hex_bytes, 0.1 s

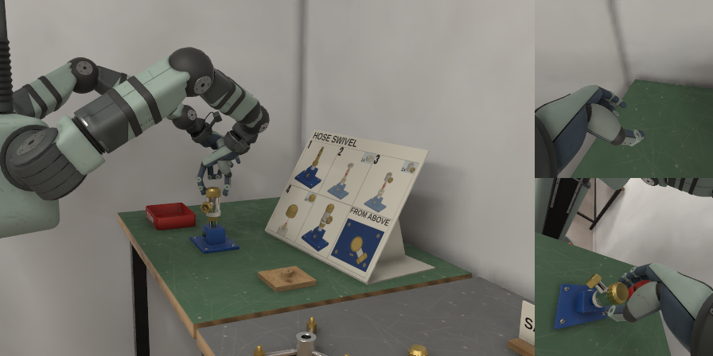R -125 306 1349, 0 100 0, -95 0 31, 41, tips 12 13 104, 20 66 105, 5 66 105, -8 34 55. L -96 289 1655, 55 82 -17, -28 0 -96, 33, tips 13 -7 105, 12 -70 105, 5 -36 62, -9 -34 55. Base. Camera 442, 0 20 98, 100 -1 0

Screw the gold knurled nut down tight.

8058007FB7FF80754F7F380080080080080080080080080080080080080080080080080080096A800800800800800800800800800800800800800800800
